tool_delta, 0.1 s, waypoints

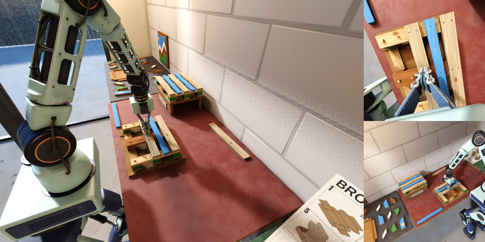R -181 548 681, 1 100 1, 92 -1 39, 0. Base. Camera 630, -1 59 81, 100 1 0

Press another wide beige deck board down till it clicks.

R503499496502500501501 B500500500
